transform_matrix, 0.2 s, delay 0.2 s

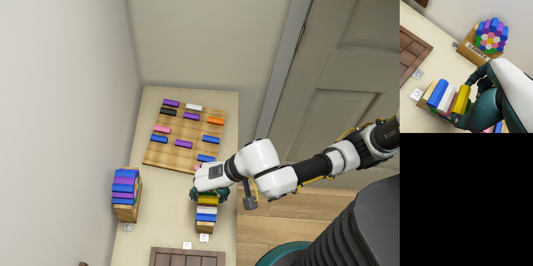R 373 -313 115, 3 5 -100, 93 -37 1, 33, tips 15 13 124, 15 77 125, 6 45 64, -10 42 58, -22 41 52. Camera 533 33 1040, -19 -50 -85, -95 32 2
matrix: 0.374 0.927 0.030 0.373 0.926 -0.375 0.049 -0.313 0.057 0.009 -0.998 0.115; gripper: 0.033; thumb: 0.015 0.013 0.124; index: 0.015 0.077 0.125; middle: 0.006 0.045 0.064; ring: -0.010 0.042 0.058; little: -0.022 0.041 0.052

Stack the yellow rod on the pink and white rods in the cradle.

matrix: 0.382 0.924 0.023 0.373 0.923 -0.383 0.048 -0.315 0.053 0.003 -0.999 0.090; gripper: 0.018; thumb: 0.015 0.022 0.123; index: 0.016 0.069 0.125; ring: -0.011 0.042 0.058; little: -0.021 0.041 0.053
